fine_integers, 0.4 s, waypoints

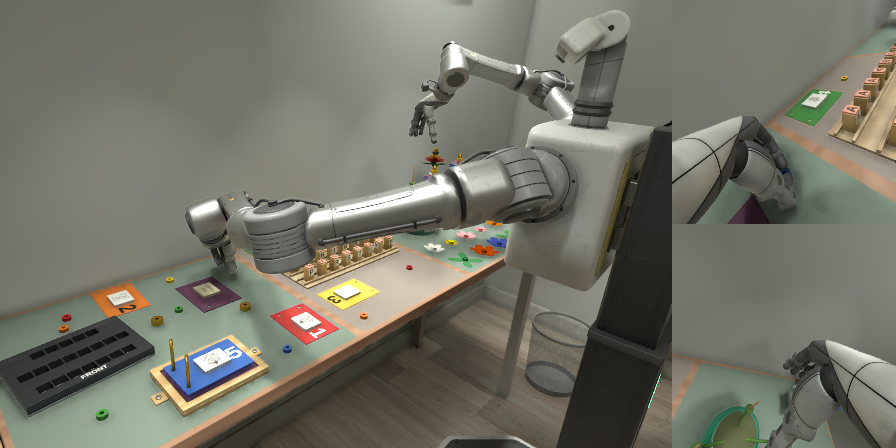R 602 -305 318, 1 0 -100, 87 -49 0, 104, tips 9 -10 133, 25 112 135, 7 113 135, -11 113 131. L 722 349 10, -12 -21 -97, -87 50 0, 1, tips 17 -38 124, 19 -63 125, 7 -47 80, -11 -44 71. Base. Camera -181 966 569, 62 -69 -36, -73 -68 5
60168,-30501,31787,27054,15911,68,10370,876,-995,13308,2489,11223,13492,653,11267,13535,-1138,11307,13135,72164,34856,1036,14618,-25352,1860,124,1741,-3772,12373,1899,-6321,12529,710,-4711,8048,-1072,-4356,7139,0,0,0

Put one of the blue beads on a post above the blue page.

60186,-30504,31772,27061,15915,71,10370,877,-993,13308,2491,11222,13493,655,11266,13535,-1140,11305,13136,72196,34945,1740,14615,-25345,1849,4,1742,-4166,12054,1897,-5929,12210,709,-4712,7648,-1071,-4360,6735,10,-42,1
